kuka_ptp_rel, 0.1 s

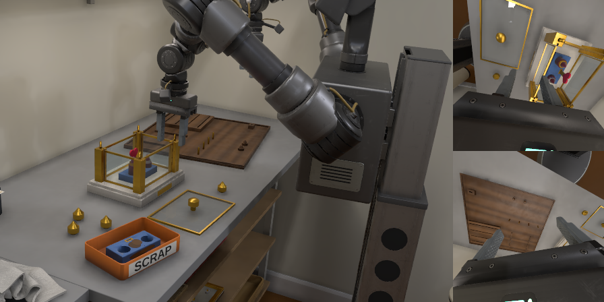R joints 156 41 -119 128 -75 48 143, 366 -285 1082, 0 1 -100, -46 89 0, 110. L joints 132 13 -120 112 -57 31 89, 467 111 963, 1 0 -100, 99 -14 1, 50. Torso joints 605. Base. Camera 40 1338 1423, 21 -91 -35, -96 -25 8

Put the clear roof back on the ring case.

L: PTP_REL {A1 0.75, A2 0.89, A3 -0.46, A4 2.55, A5 1.05, A6 -0.59, A7 -8.24}
